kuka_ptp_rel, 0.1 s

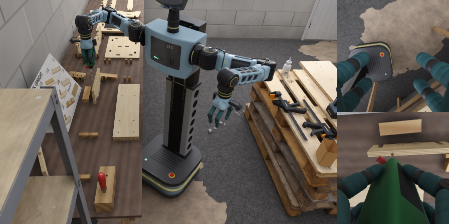R joints 86 106 -69 131 -77 102 -10, 300 -399 286, 0 1 -100, -80 -60 0, 18, tips 19 -17 130, 19 17 130, -19 17 130, -19 -18 130. L joints 92 111 -75 128 -80 103 11, 289 434 281, 0 0 -100, 99 -14 0, 54, tips 19 35 131, 19 -35 131, -19 -35 131, -19 35 131. Torso joints 735. Base. Camera 1208 763 1105, -64 -42 -65, -58 81 5

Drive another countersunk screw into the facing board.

R: PTP_REL {A1 0.18, A2 2.56, A3 -0.63, A4 -2.48, A5 -0.78, A6 0.09, A7 -5.12}
R: GRIP(3.3)
L: GRIP(54.6)
